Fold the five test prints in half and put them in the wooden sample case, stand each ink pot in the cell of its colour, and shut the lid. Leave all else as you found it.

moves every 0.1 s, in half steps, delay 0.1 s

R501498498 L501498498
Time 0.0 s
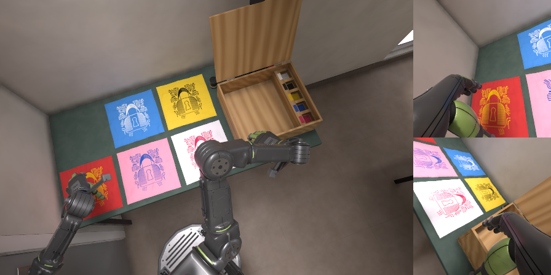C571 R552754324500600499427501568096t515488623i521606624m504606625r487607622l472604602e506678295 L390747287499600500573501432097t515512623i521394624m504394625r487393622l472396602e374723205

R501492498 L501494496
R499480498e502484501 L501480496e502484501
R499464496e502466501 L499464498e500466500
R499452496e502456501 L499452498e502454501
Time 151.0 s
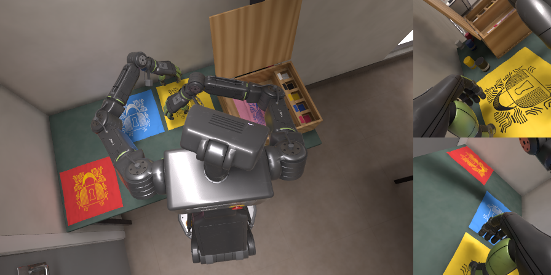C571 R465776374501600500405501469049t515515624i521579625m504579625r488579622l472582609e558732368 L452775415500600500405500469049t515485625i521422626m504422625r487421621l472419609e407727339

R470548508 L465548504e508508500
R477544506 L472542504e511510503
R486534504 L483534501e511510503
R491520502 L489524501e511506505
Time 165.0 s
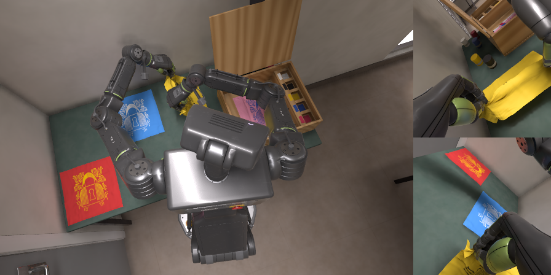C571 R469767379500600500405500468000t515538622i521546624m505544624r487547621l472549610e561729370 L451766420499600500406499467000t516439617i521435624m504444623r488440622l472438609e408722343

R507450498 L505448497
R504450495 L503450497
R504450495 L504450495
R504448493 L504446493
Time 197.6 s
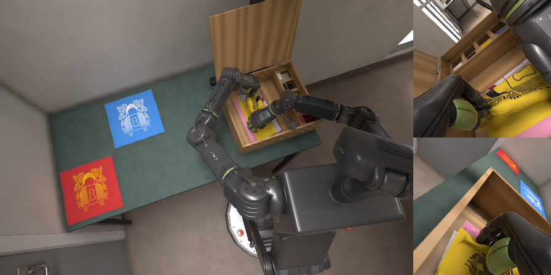C571 R559793363500600500406501467017t515530624i521562625m504561625r487562622l472563610e651741349 L548781402499600499406499467000t516461625i522450626m506452626r488453622l472451610e495731329

Rt500504500i500496500m500495500r500495500l500494499
Rt500504500i500496500m500495500r500495500l500494500
Rt500504500i500495500m500495500r500495500
Rt500504500i500495500m500495500r500494500l500495500
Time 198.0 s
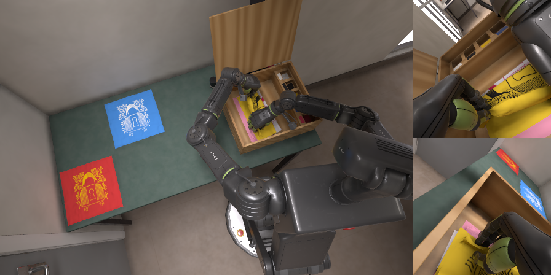C571 R559793363500600500406501467008t515534624i521557625m504556625r487557622l472556609e651741349 L548781402499600499406499467000t516461625i522450626m506452626r488453622l472451610e495731329

Rt500504500i500495500m500495500r500494500l500494500
Rt500504500i500495500m500495500r500494500l500494500
Rt500504500i500495500m500494500r501494500l501496500
Rt500505500i500494499
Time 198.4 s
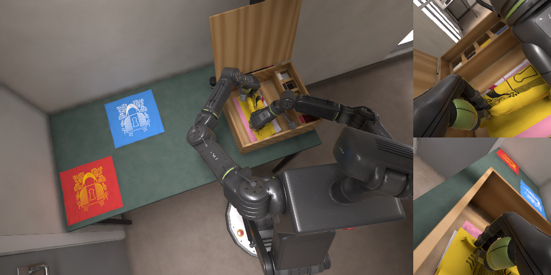C571 R559793363500600500406501467000t515537624i521552626m504550626r487550622l472550610e651741349 L548781402499600499406499467000t516461625i522450626m506452626r488453622l472451610e495731329

Rt500506500
Rt500504499i500497499
Rt502517494i499490496m501494497
Rt504529486i498483492m502490494
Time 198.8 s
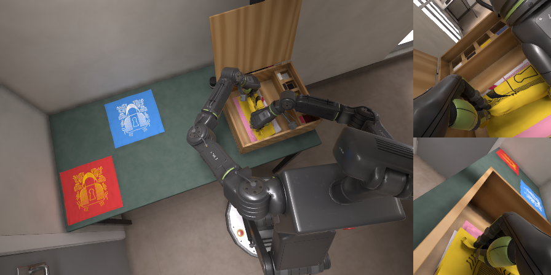C571 R559793363500600500406501467000t515537625i522551626m503549627r488547622l473549609e651741349 L548781402499600499406499467000t516461625i522450626m506452626r488453622l472451610e495731329

Rt505537480i497478489m502488493
hold
Rt505536481
hold
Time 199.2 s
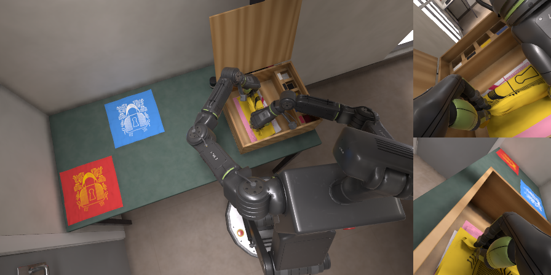C571 R559793363500600500406501467000t515540624i521550626m503548626r488547622l473549609e651741349 L548781402499600499406499467000t516461625i522450626m506452626r488453622l472451610e495731329

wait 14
R504496499
R504492499
R506488500
R508484500
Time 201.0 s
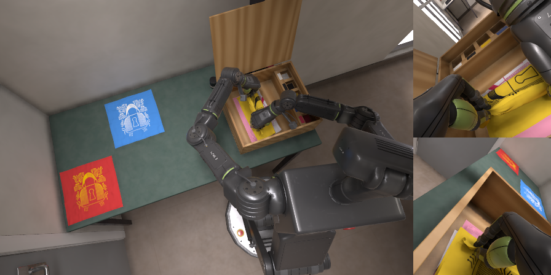C571 R560793363500600500406501467000t515540624i521550626m502548626r488547622l473549609e651740349 L548781402499600499406499467000t516461625i522450626m506452626r488453622l472451610e495731329

R508480500500502500500 L501496498502500499500
R506478500
R504478499
R504478499 L501494498
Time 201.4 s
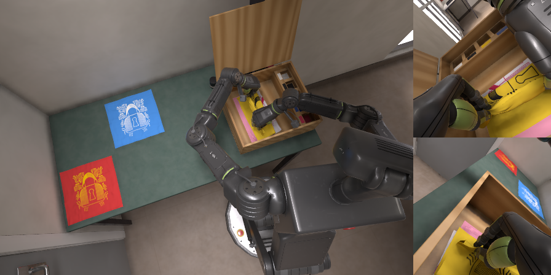C571 R561788364500600500405500467000t515540624i521550626m502548626r488547622l473549609e653739350 L548781402500600500406500467000t516461625i522450626m506452626r488453622l472451610e494731328

R505478497
R503478497 L499494498
R503478497 L499494496
R503480497 L499492496
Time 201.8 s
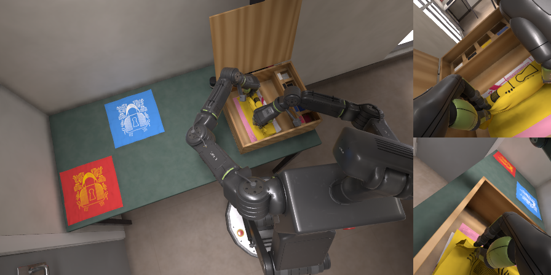C571 R562784363500600500405500467000t515540624i521550626m502548626r488547622l473549609e654737350 L548780402500600500406500467000t516461625i522450626m506452626r488453622l472451610e494731328

R503486497
R501490498 L499496498
hold
R501496498
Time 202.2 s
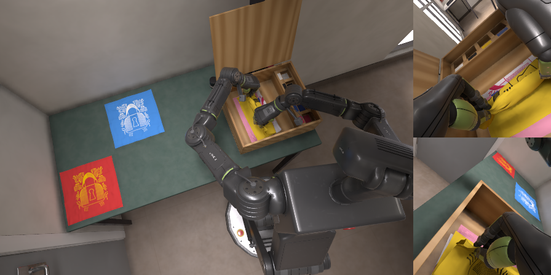C571 R562781363500600500405501467000t515540624i521550626m502548626r488547622l473549609e654736351 L547780402500600500406500467000t516461625i522450626m506452626r488453622l472451610e493731328

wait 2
R499498496 L499498498
R495498494 L495498496e497492503
R491498495 L492498493
R489500495 L490498493499498502500
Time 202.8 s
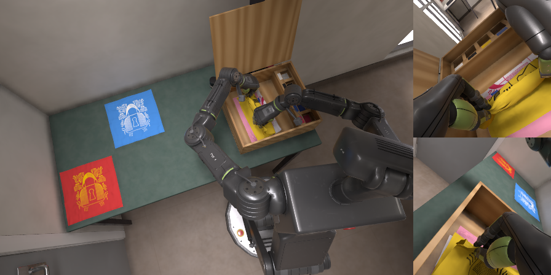C571 R561781363500600500405500467000t515540624i521550626m502548626r488547622l473549609e653736351 L546780401500600500406500467000t516461625i522450626m506452626r488453622l472451610e492730327

R486500492499498502500 L488500492
R484500491 L485502493
R483502493 L483502493
R485504493 L484504491
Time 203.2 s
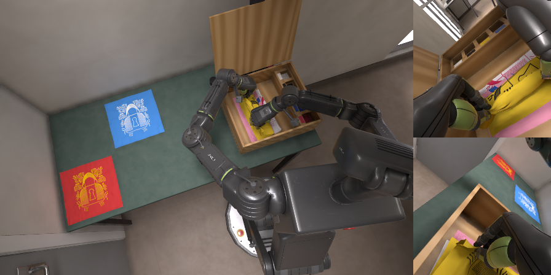C571 R557782362500600500406500467000t515540624i521550626m502548626r488547622l473549609e650737351 L543781400499600500406499466000t516461625i522450626m506452626r488453622l472451610e490730326

R488506492 L488506492
R492508493 L492508493
R497512495 L497510497
R501512498 L501512498
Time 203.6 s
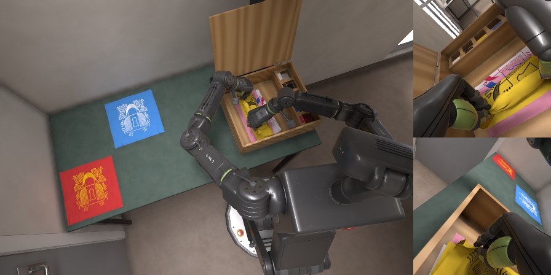C571 R555784361500600500406500467000t515540624i521550626m502548626r488547622l473549609e648738351 L540783399499600500406499466000t516461625i522450626m506452626r488453622l472451610e489731324

R502508499 L502510499
R502504499 L502506499
R501502498
hold
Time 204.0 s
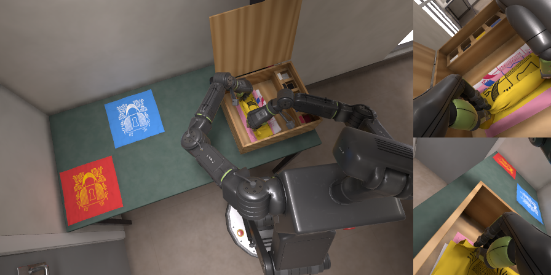C571 R555786361500600500406500467000t515540624i521550626m502548626r488547622l473549609e648739350 L540785399499600500406499466000t516461625i522450626m506452626r488453622l472451610e490731324

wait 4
R502500499 L501500496
R502502499 L501502496498502499500
R502506499 L501504496
R502506499e499496504 L502504499
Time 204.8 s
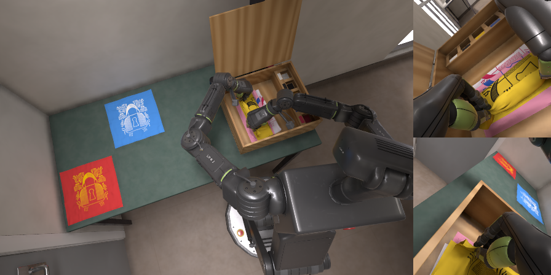C571 R555787361500600500406500467000t515540624i521550626m502548626r488547622l473549609e647739350 L540785399499600499406499467000t516461625i522450626m506452626r488453622l472451610e490732325

R504506499 L504506499
R508504500 L508504500
R512502502 L512502502
R516502503 L514502502
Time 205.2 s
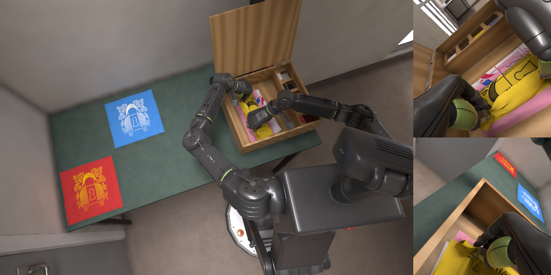C571 R555788361500600500406500466000t515540624i521550626m502548626r488547622l473549609e648739350 L541787399499600499406499467000t516461625i522450626m506452626r488453622l472451610e491733325

R516502503 L514500502
R514502502 L514500502
R511500503 L512500502
R510500503501500498500 L510500501
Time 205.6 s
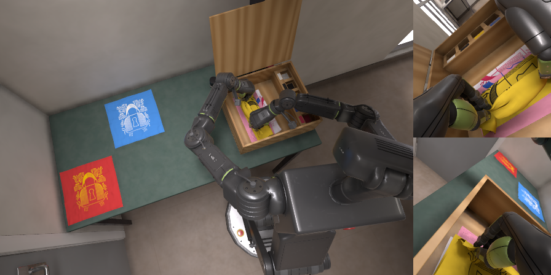C571 R558789362500600500406500467000t515540624i521550626m502548626r488547622l473549609e650739350 L544788400499600499406499467000t516461625i522450626m506452626r488453622l472451610e493733326

R508500500 L508500500
R506500500 L506500500
hold
hold
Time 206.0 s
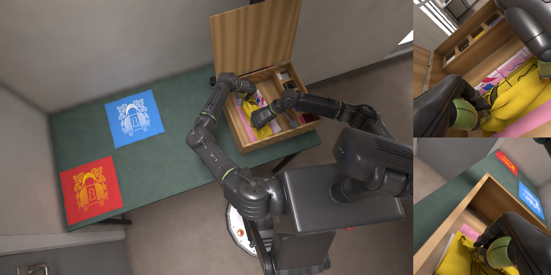C571 R560789363501600500406501467000t515540624i521550626m502548626r488547622l473549609e651739350 L545788401499600499406499467000t516461625i522450626m506452626r488453622l472451610e494733327

hold
R505498497 L504498499
R507498498 L506498500
R511498499 L510496503502500501500
R515498500 L511496503
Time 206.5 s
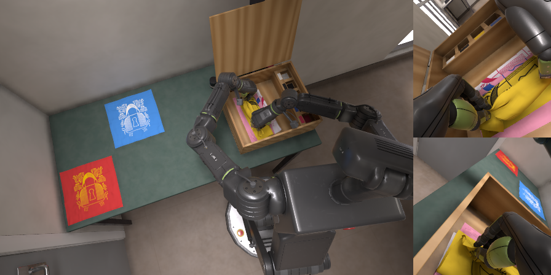C571 R560790363501600500406501467000t515540624i521550626m502548626r488547622l473549609e652739350 L546788401499600499406499467000t516461625i522450626m506452626r488453622l472451610e495733327

R518500501 L515498505
R520500504499502502500 L515498505502500499500
R520498504 L517496505
R518496503 L518498503
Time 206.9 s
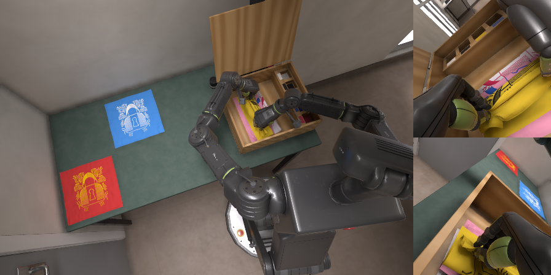C571 R564790363500600500406500467000t515540624i521550626m502548626r488547622l473549609e655739349 L548788402500600500406500467000t516461625i522450626m506452626r488453622l472451610e496733328

R517498505 L518498503
R517498505 L514498502
R515498505 L514496502
R514498502 L514498502
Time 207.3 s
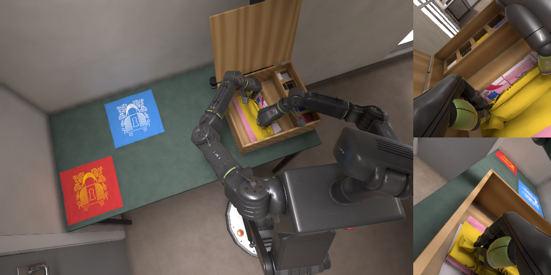C571 R567790365500600500405500467000t515540624i521550626m502548626r488547622l473549609e658739349 L552788404500600500406500467000t516461625i522450626m506452626r488453622l472451610e499734329

R512498502 L510498501
R508498500 L506498500
R504498499
hold
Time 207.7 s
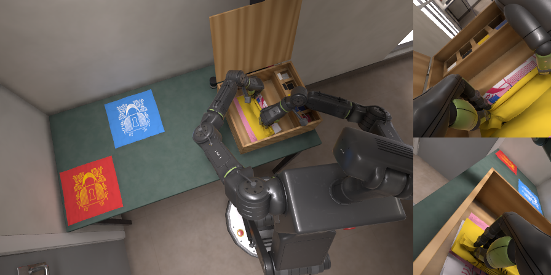C571 R570790366500600500406500467000t515540624i521550626m502548626r488547622l473549609e660739348 L554788404500600500406500467000t516461625i522450626m506452626r488453622l472451610e500734330

hold
L501496498
hold
R502498499 L502496499
R506496500 L506496500
R513494504 L512494502
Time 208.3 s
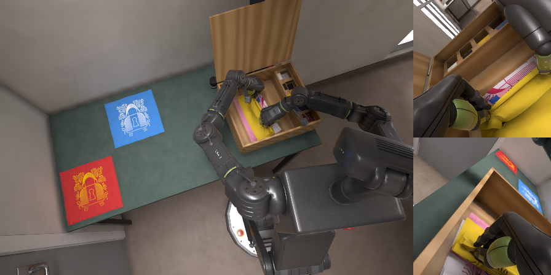C571 R570790366500600500405500467000t515540624i521550626m502548626r488547622l473549609e661738348 L555788404500600501406500467000t516461625i522450626m506452626r488453622l472451610e501734331

R519492506 L516492503499500502500
R521490506502498499500 L521490506
R523488507 L523488507
R525486508 L524486505
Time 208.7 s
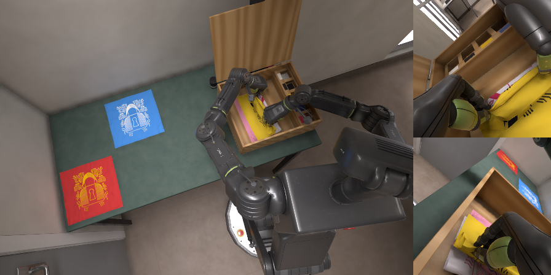C571 R574788367500600501406501466000t515540624i521550626m502548626r488547622l473549609e663738348 L558787406499600500406499467000t516461625i522450626m506452626r488453622l472451610e503733332

R525486506 L524484505
R525484506 L522482504
R523480507 L522480504
R519480506 L519478506
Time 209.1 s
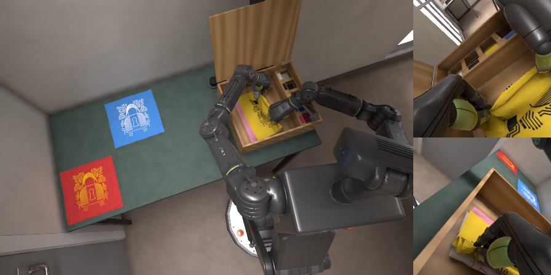C571 R580785369500600501406501466000t515540624i521550626m502548626r488547622l473549609e668735348 L564783408499600500406499467000t516461625i522450626m506452626r488453622l472451610e507731335

R518482503 L515480505
R514484502 L514482502
R510486501 L510486501
R506490500 L504490499
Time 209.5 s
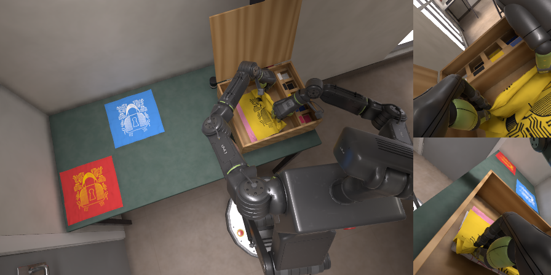C571 R583782370500600501406500466000t515540624i521550626m502548626r488547622l473549609e671734348 L566780409499600500406499467000t516461625i522450626m506452626r488453622l472451610e509730337

hold
hold
hold
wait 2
R497498497 L499498496
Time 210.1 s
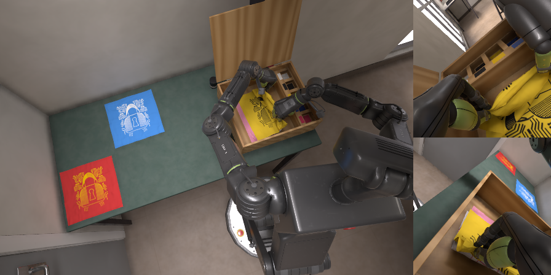C571 R584781370500600501406501466000t515540624i521550626m502548626r488547622l473549609e671733348 L567779409499600500406499467000t516461625i522450626m506452626r488453622l472451610e509729337

hold
hold
L499498498
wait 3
R501496498 L501492498498500501500e504488507
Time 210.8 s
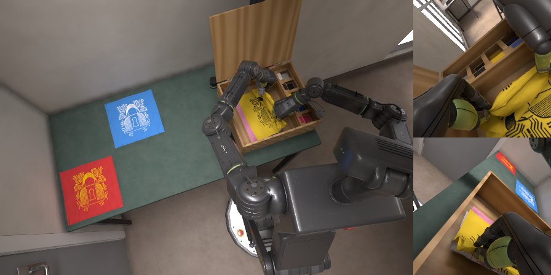C571 R583781370500600501406501466000t515540624i521550626m502548626r488547622l473549609e671733348 L567779409499600500406499467000t516461625i522450626m506452626r488453622l472451610e509729337

R501496498498500501500 L502486499497500503500
R501494498496500505500 L504480499498500506500
R501492498498500508500 L502480499498500508500
R499494498497500511500 L502484499497500510500
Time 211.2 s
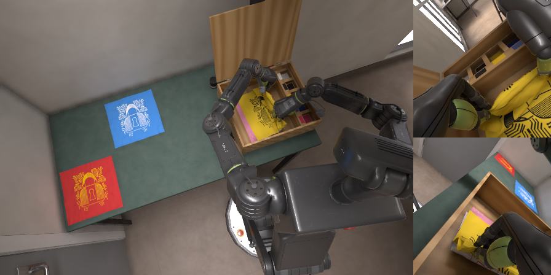C571 R583780370498600499406498467000t515540624i521550626m502548626r488547622l473549609e672734347 L567777409496600498406496467000t516461625i522450626m506452626r488453622l472451610e509726339

R497498495494502513500 L501488498495500511500
R492500493493502515500 L492498493493500515500
R485502493493500517500 L482504490494500519500
R482506490492498519500 L478508491494500519500
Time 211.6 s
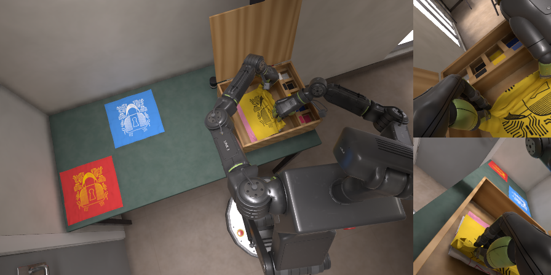C571 R582780370487599495406486468000t515540624i521550626m502548626r488547622l473549609e673737345 L565776408486599494407485467000t516461625i522450626m506452626r488453622l472451610e512723341

R481506492495500517500 L478510491495500517500
R481506492496500513500 L480510490496500513500
R484506491497500510500 L482510490497500510500
R486506492497500510500 L482512490497502510500
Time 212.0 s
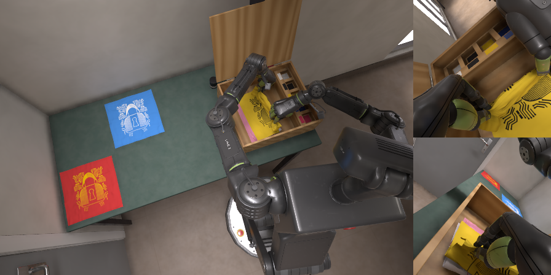C571 R577782368476597491409474468000t515540624i521550626m502548626r488547622l473549609e671741342 L561778407475596491409473468000t516461625i522450626m506452626r488453622l472451610e512722341

R487510494497500510500 L482514490497500510500
R487510494498500508500 L483514493498500508500
R485510493498500508500 L485514493498500508500
R486510492 L486514492
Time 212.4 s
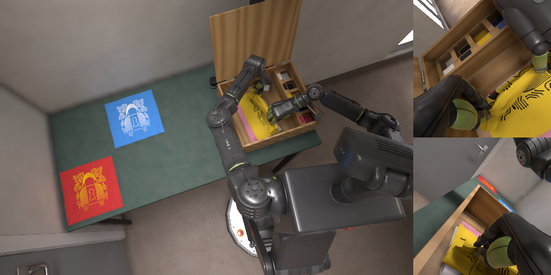C571 R574784367470595489411468468000t515540624i521550626m502548626r488547622l473549609e669744340 L556782405468594488411466469000t516461625i522449626m506452626r488453622l472451610e512723341

R487512494e489502501 L486516492
R489512495 L485514493
R489510495 L489512495
R492508493 L492510493
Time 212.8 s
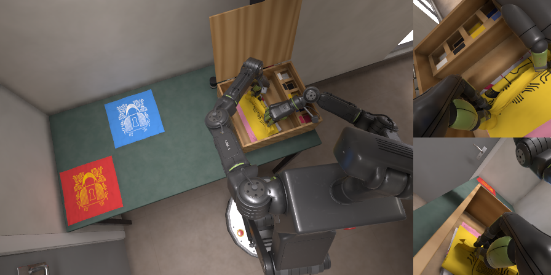C571 R572787366469594489411467469000t515540624i521550626m502548626r488547622l473549609e667745340 L554785404467594488412465469000t516461625i522449626m506452626r488453622l472451610e511724340

R495504496 L495506494
hold
hold
L501498498
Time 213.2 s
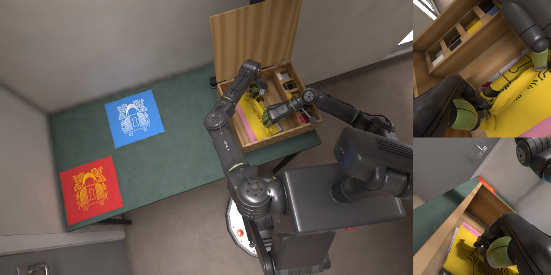C571 R571789366469594489411467469000t515540624i521550626m502548626r488547622l473549609e667746340 L553787404467594488412465469000t516461625i522449626m506452626r488453622l472451610e510725340

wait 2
R502500499 L502498499
R506500500 L504498499
R508500500 L508498500
R510502501 L510500501
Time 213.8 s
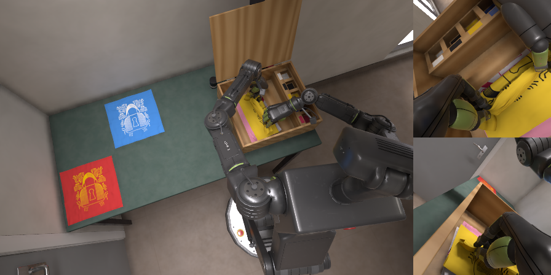C571 R572789366469594489411467469000t515540624i521550626m502548626r488547622l473549609e668746340 L553787404467594488412465469000t515461625i522449626m506452626r488453622l472451610e511725340

R512504502499500502500 L512502502
R514504502 L514504502
R514506502 L516504503
R514506502 L513506504
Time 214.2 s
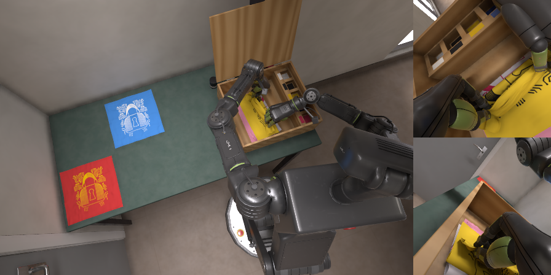C571 R574790367468594489411466469000t515540624i521550626m502548626r488547622l473549609e669746339 L556788405467594488412465469000t515461625i522449626m506452626r488453622l472451610e514725341

R512506502 L511506503
R510504503 L508506500
R506502502 L506504500
R504502499 L504502499
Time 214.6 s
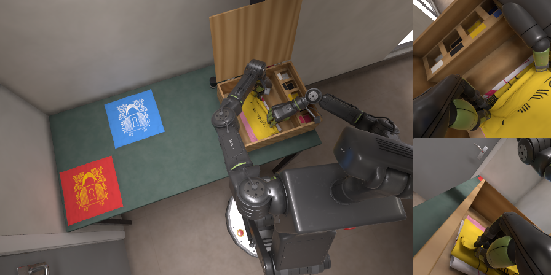C571 R577791368468594489411466469000t515540624i521550626m502548626r488547622l473549609e670746338 L559790406467594488412465469000t516461625i522449626m506452626r488453622l472451610e517725341

hold
hold
hold
R497498497
R495498496 L495498494
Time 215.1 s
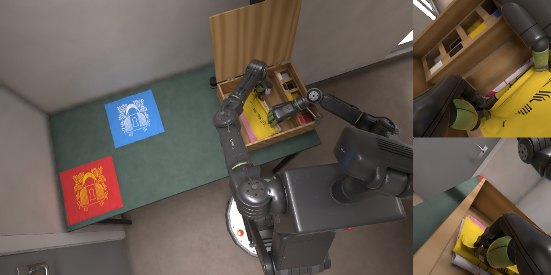C571 R577792368468594489411466469000t515540624i521550626m502548626r488547622l473549609e670746338 L559790406467594488412465469000t516461625i522449626m506452626r488453622l472451610e518725342

R491496495 L492498493
R489496495 L490498493500502500500
R487496494 L488498492
R487498494 L487498494
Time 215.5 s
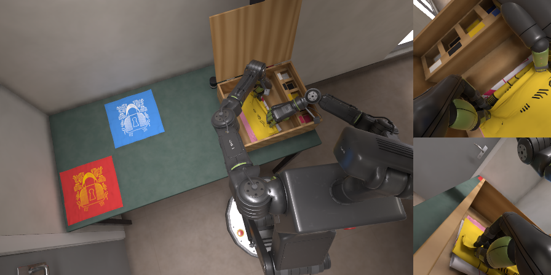C571 R576792367468594489411466469000t515540624i521550626m502548626r488547622l473549609e669746338 L558790406467594488412465469000t515461625i522449626m506452626r488453622l472451610e517726341

R486498492501500498500 L485498493501500498500
R486498492501502496500 L486498492501500496500
R485496493502500494500 L484498491502500494500
R485498493504500495500 L485496493502500494500
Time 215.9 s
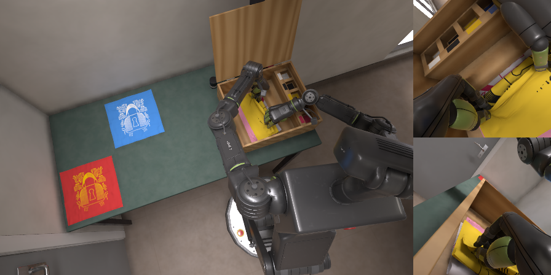C571 R572792366470595489411468469000t515540624i521550626m502548626r488547622l473549609e667746340 L555790404469594489411467469000t516461625i522449626m506452626r488453622l472451610e512727339

R487498494504500495500 L487496494502500494500
R490498493502500494500 L490498493502500494500
R494498494501500496500 L492498493
R495498496 L493498496501500498500
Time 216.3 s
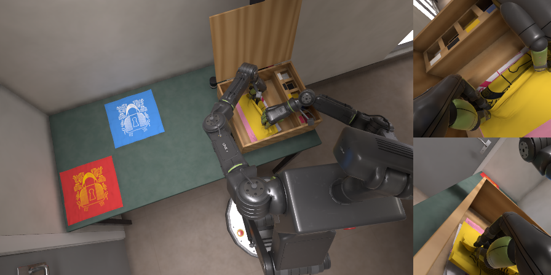C571 R570792365474596491409472468000t515540624i521550626m502548626r488547622l473549609e665746341 L552790403473596490409471469000t516461625i522450626m506452626r488453622l472451610e508728337

R497496497501500498500
hold
R501498498
hold
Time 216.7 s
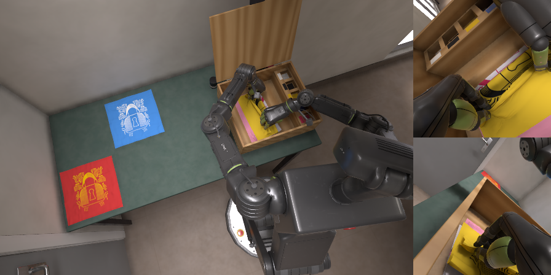C571 R569792365475596491409473468000t515540624i521550626m502548626r488547622l473549609e665746341 L551790403473596490409472469000t516461625i522450626m506452626r488453622l472451610e508728337

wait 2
R499498498501500496500t504531484i498482491m502492494r499502500l499502500 L497496497504500495500t504467484i497518492m499509495r500498500l500498500
R497496497504500493500t502513494i499497498m501504499r499507500l498509501 L495496496505498491500t501486493i498503498m499496498r499490501l499493501e481500492
R493496496505500491500t501491500i500513501m500516500r500517500l499520501 L493496496505498491500t500508499i499486500m499486500r499480500l499480501
R494498494503500490500t501482501i500514500m502519500r500518500l500521500 L493496496505500491500t500517500i500481500m500475502r500479500l500480500
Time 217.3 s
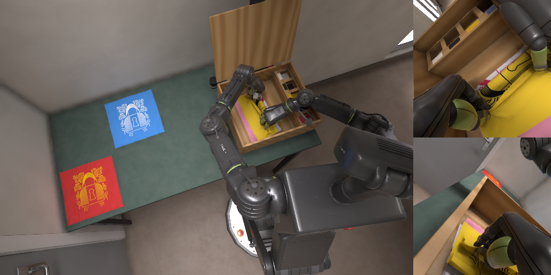C571 R569792365478597493408477468000t514541624i521552626m502551626r487551622l471554610e664745342 L551790403477597492409476468000t515459624i521447626m504450625r487447622l472446610e504728336

R495498496503500490500t501479501i500519499m501518500r501513500e492486514 L494496494503500489500t500521501i500481499m500480500l501485499
R495496496505500491500t500487500i500512499r500509500l501507499 L493496496503500490500t500513501i500489499m500489499l502494499
R493496496505500491500t500496500i500506500m501504500r500506500 L493498496503500490500t500504500i500497500m500498499l501497499
R494498494503500490500 L493498496505500491500m500501500
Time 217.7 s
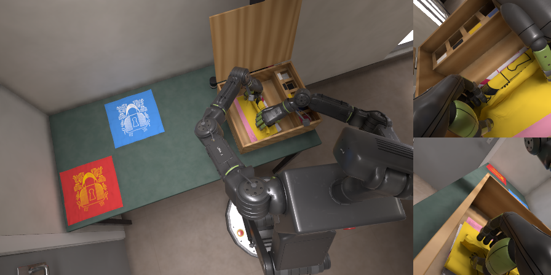C571 R568792365484599495407484467032t515523624i521570625m504570626r488567622l472572610e663742345 L550790403484598495407483467034t515477624i521429625m504429625r487429622l472429610e502729334

R494498494503500490500t500501500 L494498494505500491500
R493496496505500491500 L494496494503500489500i500501500
R493496496505500491500 L493496496503498489500
R493498496503500490500 L493496496503500490500
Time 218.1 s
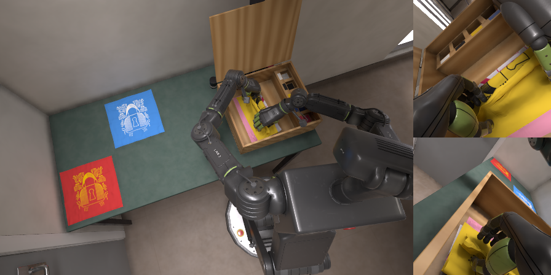C571 R566791364492600497406491467033t515523624i521571626m504571626r487571622l472573609e660741347 L548790402491600497406491467033t515477624i521429626m504429625r487429622l473427609e498731331

R493498496503500489500 L492498493503500490500
R493498496505500491500 L491498495503500490500
R495498496504500495500
hold
